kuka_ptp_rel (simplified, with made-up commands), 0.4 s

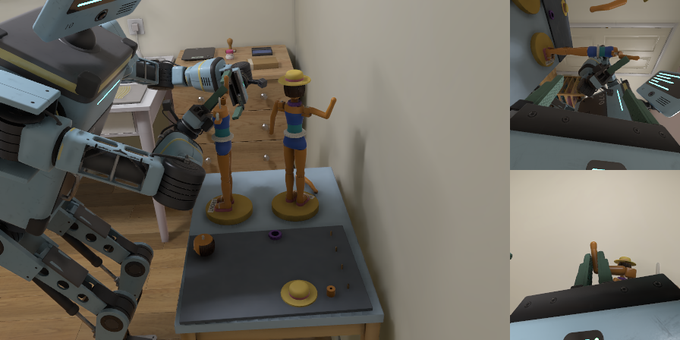R joints 97 1 -106 106 -69 -97 63, 443 110 328, 71 22 67, -7 -92 38, 11. L joints 53 61 -22 97 149 -81 -6, 442 271 243, -12 -99 -6, -22 -4 97, 110. Torso joints 354. Base. Camera 595 -1066 741, -6 87 -49, 100 4 -5

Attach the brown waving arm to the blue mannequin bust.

R: PTP_REL {A1 -1.43, A2 -0.32, A3 -0.69, A4 -1.75, A5 -1.56, A6 -0.58, A7 1.16}
R: GRIP(8.3)
